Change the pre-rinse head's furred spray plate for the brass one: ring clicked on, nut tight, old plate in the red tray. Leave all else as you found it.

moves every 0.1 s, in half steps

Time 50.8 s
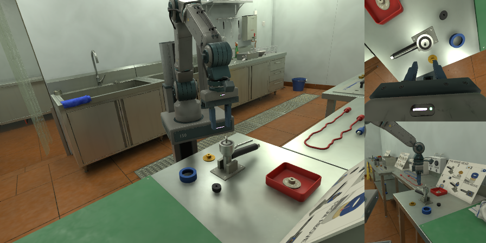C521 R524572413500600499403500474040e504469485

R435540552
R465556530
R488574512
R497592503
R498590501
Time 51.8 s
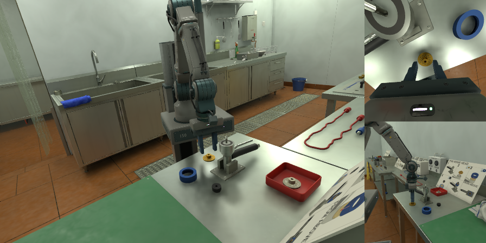C521 R515599420500600500403500474040e503473475

hold
R500512500
R500524500
R500532500
R500528500
R500516500
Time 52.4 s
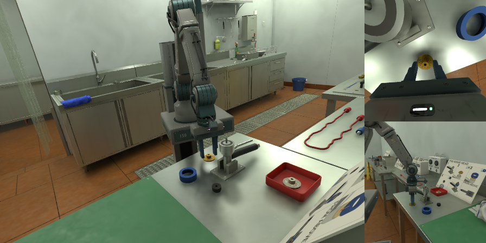C521 R515604420500600500403500474040e504475471

R500506500
hold
hold
R500500500500500500460
hold
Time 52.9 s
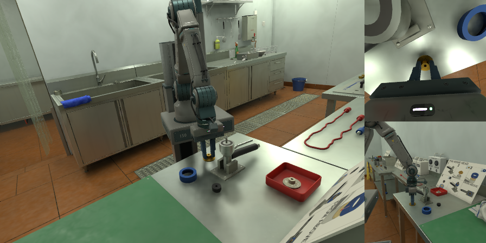C521 R515605420500600500403500474016e504476471

hold
hold
R500486500
R500464500
R501434497
R501406497
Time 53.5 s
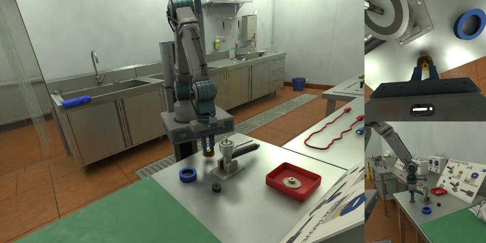C521 R516598420500600500403500474016e503473476

R504388494
R511384484
R520392465
R533406446
R543432429
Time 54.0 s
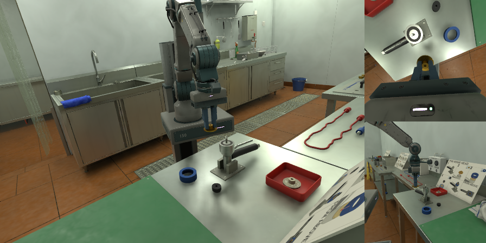C521 R519570413500600500403500474016e502469488

R553466416
R548500425
R531526452
R513530479
hold
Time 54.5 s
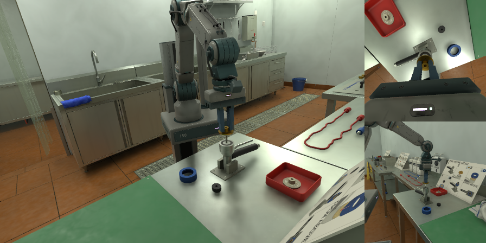C521 R529570399500600500403500474016e506474474

hold
R500500500
hold
R500504500
R500508500
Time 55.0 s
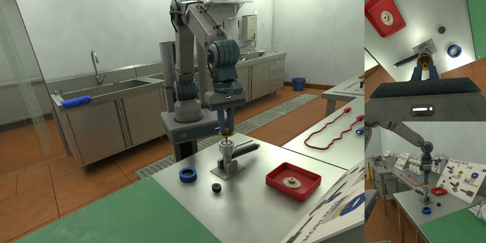C521 R529571399500600500403500474016e506474474

R500514500
R500518500
R498522501
R498524501
R500524500
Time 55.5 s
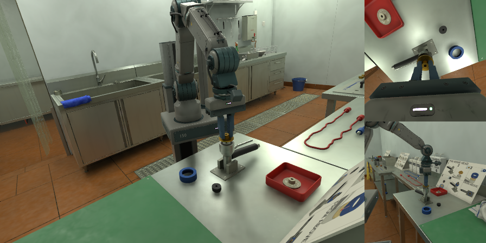C521 R529576399500600500403500474016e506475472

R500522500
R500514500
R500506500
hold
hold
R500502500500500500523
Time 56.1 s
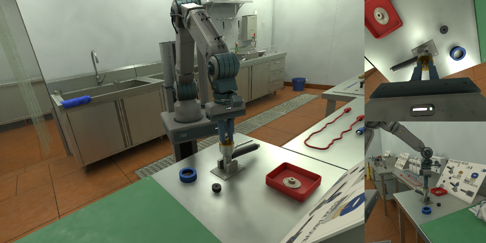C521 R529579399500600500403500474016e507476471

hold
hold
hold
R500488500
R500468500
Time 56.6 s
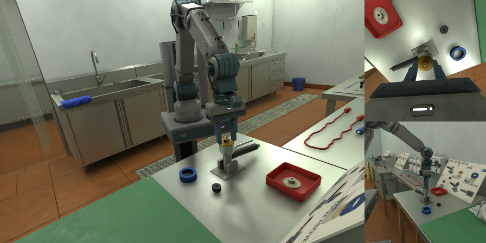C521 R529578399500600500403500474039e507476471

R491452500
R475450498
R449460492500500500539
R418480487
R400506485
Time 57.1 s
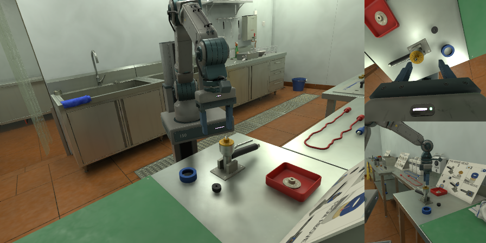C521 R519568397500600500403500474078e503473475

R397530484
R407554486
R423574488
R442588492
R465596495
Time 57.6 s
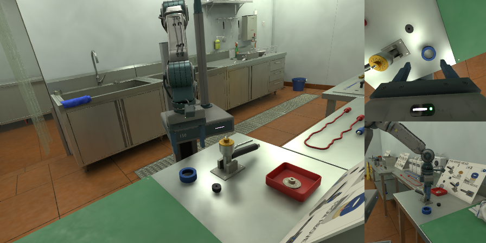C521 R498583394501600500403501474078e496477467

R484586498
R495564498
R498538501
R500516500
hold
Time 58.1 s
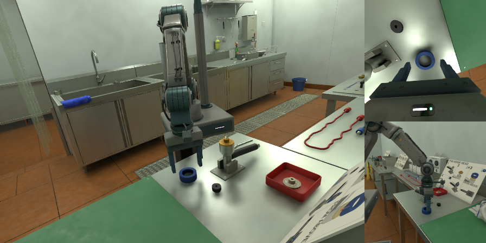C521 R495597393500600500403500474078e495482460

hold
hold
R500516500
R500534500e494514481
R501544502e494518476
R500538500e496516480
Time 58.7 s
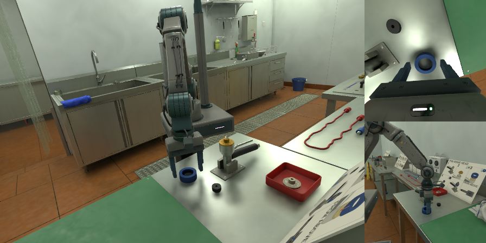C521 R496603393501600500403500474078e494484457

R500522500e499510487
R500508500e500504496
hold
hold
R500500500501500502460
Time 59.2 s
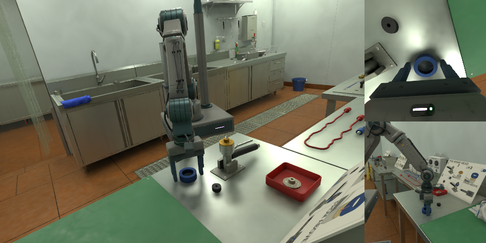C521 R496606393500600500403500474078e494486456

R500500500501500502460
R500500500500500500460
R500500500500500500490
R500496500500500500490
R500478500500500500490
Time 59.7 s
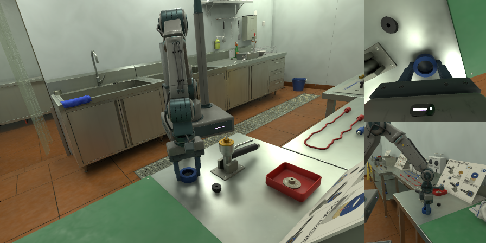C521 R496605393500600500403500474057e495486456

R500456500
R500426500
R503404501
R512394502
R528394503
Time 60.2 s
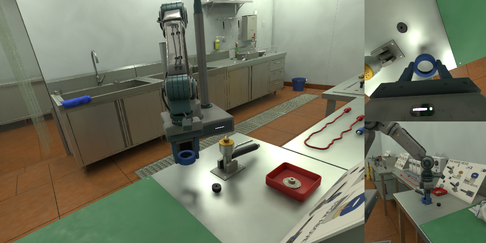C521 R496586393500600500403500474058e496478466

R549404507
R568416510
R586438513
R597456513
R600484515
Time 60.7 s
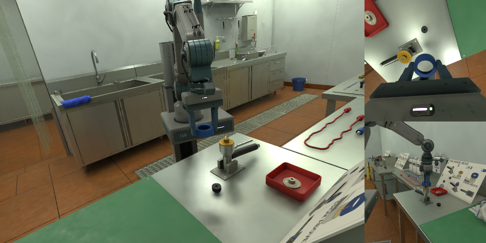C521 R514567396500600500403500474057e502473475

R595504513
R568524510
R537530506
R512522503
R503508501
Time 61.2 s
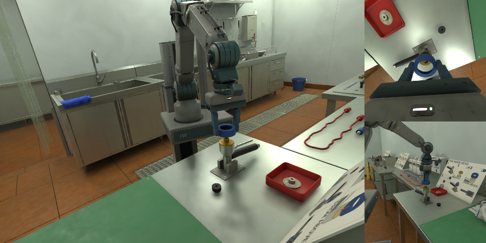C521 R529571399500600500403500474057e506474474

hold
hold
hold
R500516500
R500532500
R500538500
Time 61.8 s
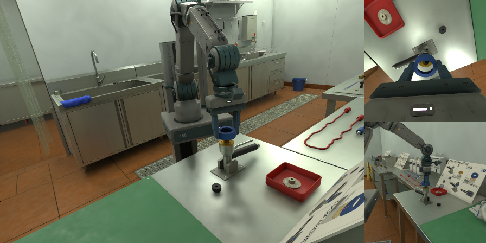C521 R529575399500600500403500474057e507475472

R499532498
R498528501
R500524500
R500520500
R500520500
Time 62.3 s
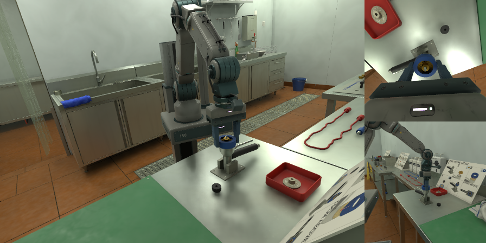C521 R529582398500600500403500474057e507477469

R500520500
R501524502
hold
hold
R500516500
R500510500
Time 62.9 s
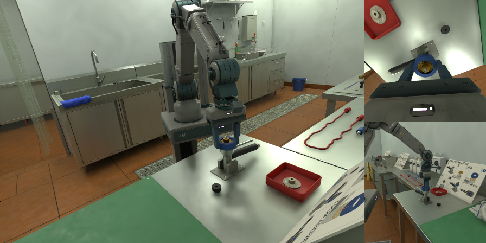C521 R529582398500600500403500474058e507477469

R500502500
R500498500
R500496500
hold
hold
R500496500500500500521
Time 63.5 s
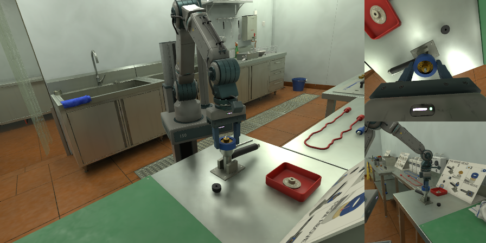C521 R529582398500600500403500474059e507477469

hold
hold
hold
R500490500
R500472500
R497452499
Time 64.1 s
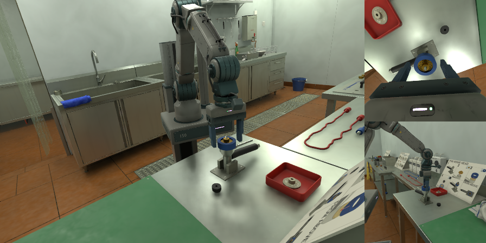C521 R529580398500600500403500474079e507476470

R495438493
R484444474500500500467
R471464443
R458498422
R455530415
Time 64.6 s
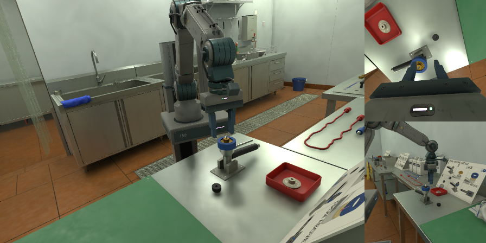C521 R524569389500600500403500474046e505478467

R459556426
R467578440
R476592460
R486598478
R493586490
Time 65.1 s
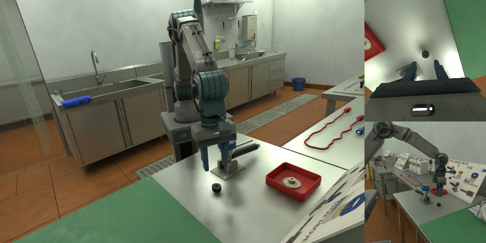C521 R516589375500600500403500474046e504490451

R499564498
R500536500
hold
R500502500
hold
hold
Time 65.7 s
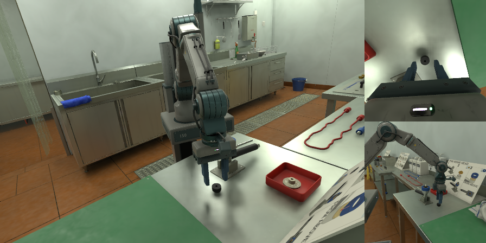C521 R516598374500600500403500474046e504493448

R502516499
R502532499
R501540502
R501532502
R500518500
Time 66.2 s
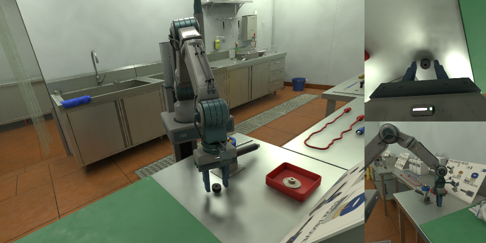C521 R516604375500600500403500474046e504496445

hold
hold
hold
R500500500500500500460
R500500500500500500460
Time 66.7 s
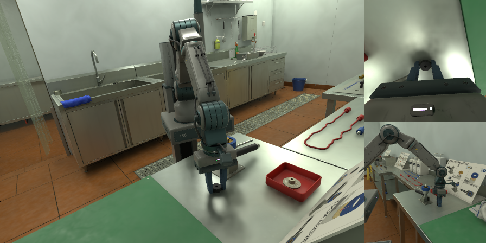C521 R516605374500600500403500474026e504496445

R500500500500500500470
hold
R500496500
R500478500
R500454500500498500500
R500430500500488500500e486474523
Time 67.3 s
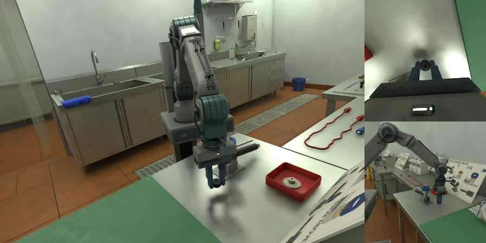C521 R516599374500600500404500473026e504494447

R501418502502472499500
R500422504502438499500
R502430506502406499500
R504440509500390500500
R508446514500386500500
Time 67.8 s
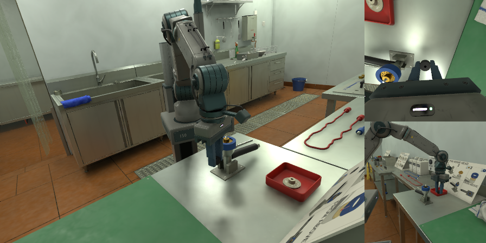C521 R517581376500600500444500417026e498488453

R511450519500384500500
R512454523500384500500
R514458527500386500500
R515462530502384499500
R519466533502384499500
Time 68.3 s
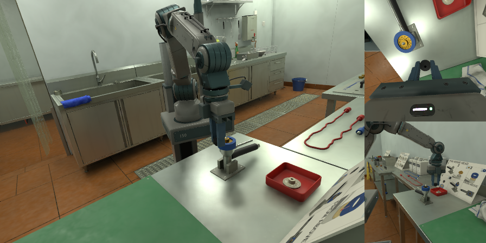C521 R521570383500600500542500409026e492483460

R521472539500384500500
R525480544500384500500
R527486547500384500500
R527500547502386499500
R525510548502390499500
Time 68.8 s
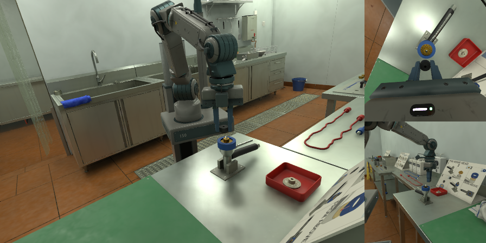C521 R527567394500600500599500489026e488479466

R520524537500406500500
R512530523500430500500
R507522510500462500500
hold
R501500502499498498500
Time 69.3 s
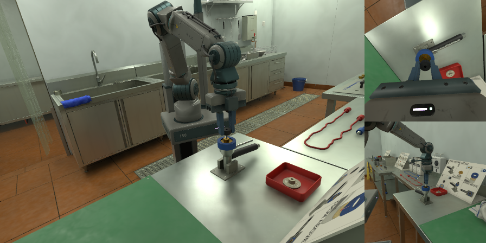C521 R529571399500600500595501531026e485479466

hold
hold
R498502501
R496506502
R496510502
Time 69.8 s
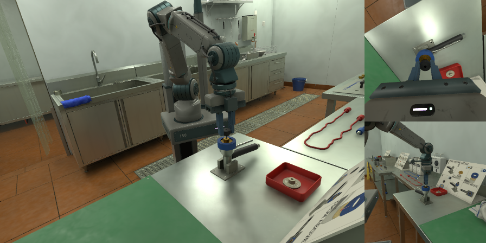C521 R529572399500600500595500531026e485479467

R498512501
R500514500
R500512500
R500508500
hold
hold
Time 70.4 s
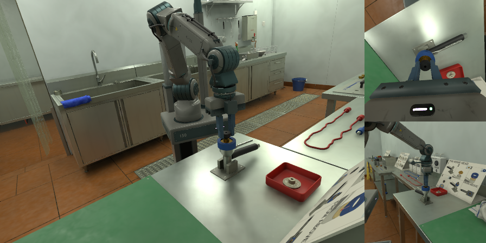C521 R529574399500600500595500531026e485480466

R500506500501546502500
R500506500501590502500
R500506500500614500500
R498506501500616500500
R498506501501616502500
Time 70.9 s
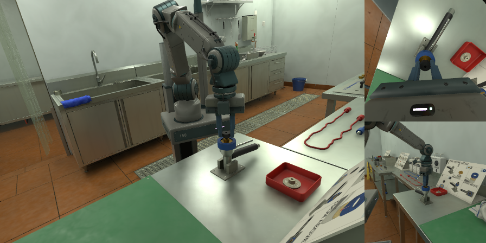C521 R529574399500600499592500462026e490478468

R498506501502616499500
R498506501500616500500
R498506501501616502500
R498506501500616500500
R499506503500618500500
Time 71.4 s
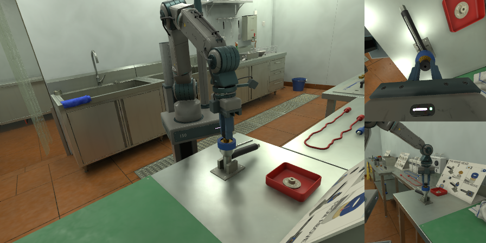C521 R529574399500600499516499401026e497476470

R499506503502618499500
R499506503502616499500
R499506503501616502500e516498502
R497506503500616500500
R497506503500616500500
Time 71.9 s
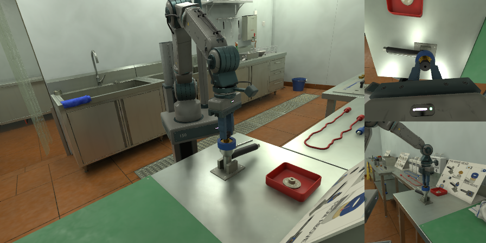C521 R529574399500600499424500435026e502475472

R497506503502616499500
R497506503502618499500
R497506503502618499500
R499506503502616499500
R499506503500616500500
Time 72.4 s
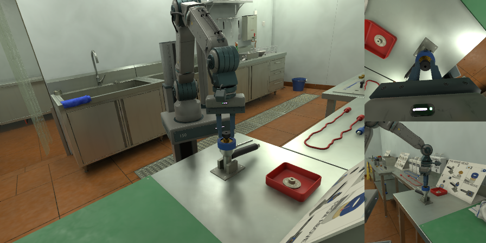C521 R529574399500600499405500531026e507475473

R499506503500616500500
R499506503500616500500
R499506503500616500500
R499506503500616500500
R499506503500618500500
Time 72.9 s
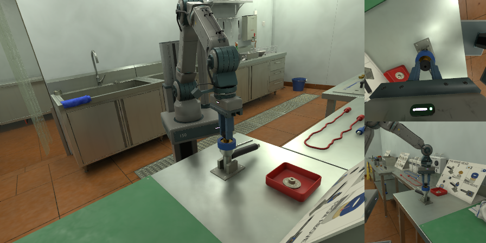C521 R529575399500600500476500597026e513475474

R499506503500618500500
R499506503498616501500
R499506503498616501500
R499506503498616501500e515502504
R499506503498612501500
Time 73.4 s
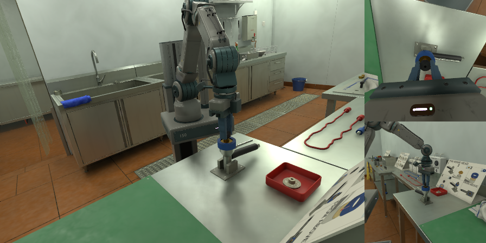C521 R529575399500600500570500571026e518475475

R499506503498588501500
R499506503500562500500
R498506501500546500500
R499506503501544502500e532506504
R499506503501544502500e568516510
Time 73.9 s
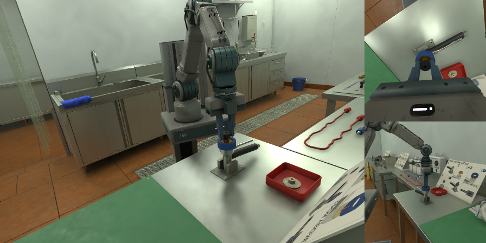C521 R529575399501600500598500521026e522476476

R499504503501532502500e568518512
R499504503501516502500
hold
hold
R499504503500500500513
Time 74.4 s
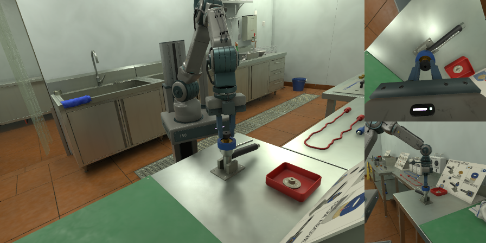C521 R529575399500600500600500507026e530478477

hold
hold
hold
R499500498501490502500
R499500498501450502500
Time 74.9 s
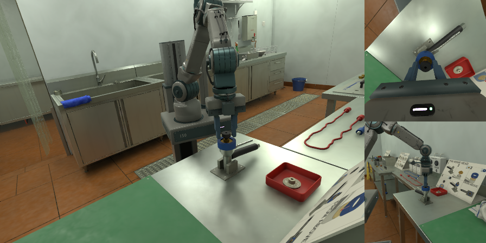C521 R529575399500600500600500509039e530478477

R500500500500408500500
R500498500500388500500
R498500501502384499500
R500500500502384499500
R500500500502382499500
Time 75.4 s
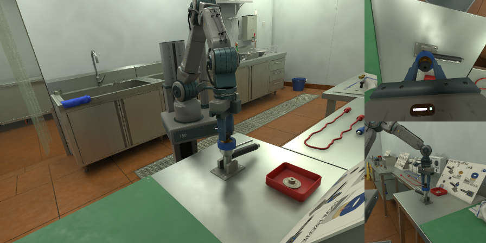C521 R529575399500600500553500585039e523476476

R500500500500382500500
R502500499500384500500
R500500500500384500500
R500500500502384499500
R500500500503384501500
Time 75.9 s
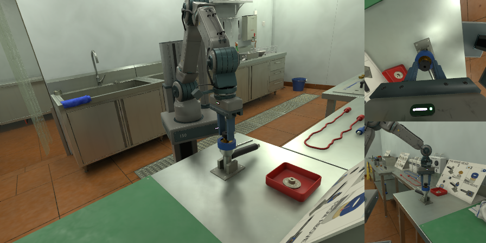C521 R529575399500600500454500589039e517475475

R500500500501384502500
R500500500500382500500
R500500500502382499500
R499500498502384499500
R500500500502384499500
